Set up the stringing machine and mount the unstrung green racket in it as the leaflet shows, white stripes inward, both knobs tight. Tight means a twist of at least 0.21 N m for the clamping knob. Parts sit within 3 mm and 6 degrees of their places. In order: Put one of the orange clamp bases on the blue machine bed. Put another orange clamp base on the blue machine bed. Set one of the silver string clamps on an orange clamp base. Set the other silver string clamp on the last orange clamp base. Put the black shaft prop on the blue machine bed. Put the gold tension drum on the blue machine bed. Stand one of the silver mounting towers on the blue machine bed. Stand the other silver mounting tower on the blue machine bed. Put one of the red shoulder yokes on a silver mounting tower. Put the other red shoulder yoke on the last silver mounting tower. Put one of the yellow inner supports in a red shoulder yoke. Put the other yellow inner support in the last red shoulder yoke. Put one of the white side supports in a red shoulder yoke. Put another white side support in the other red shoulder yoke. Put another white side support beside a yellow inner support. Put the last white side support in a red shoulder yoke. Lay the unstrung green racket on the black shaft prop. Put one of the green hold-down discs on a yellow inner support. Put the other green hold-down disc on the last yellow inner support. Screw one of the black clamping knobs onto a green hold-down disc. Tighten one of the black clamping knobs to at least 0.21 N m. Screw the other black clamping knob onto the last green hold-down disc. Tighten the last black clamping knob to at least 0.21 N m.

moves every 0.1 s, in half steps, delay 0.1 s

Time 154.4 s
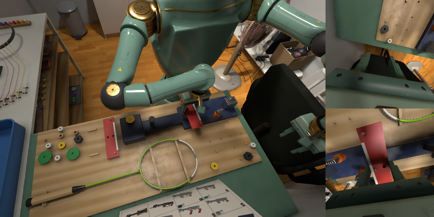C560 R537653339500600500405500470051e467600319 L621636294500600500471500596053e642580363

R498500501
R498504501
R498508501
R498510501
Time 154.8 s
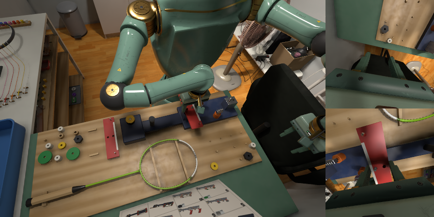C560 R536654339500600500405500470051e467600319 L621636294500600500471500596053e642580363

R498510501
R498510501
R498510501
R498510501
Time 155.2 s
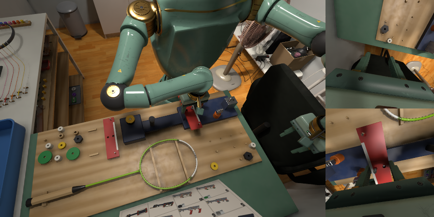C560 R537657340500600500405500470051e466602319 L621636294500600500471500596053e642580363

R498508501
hold
hold
R500498500500500500500
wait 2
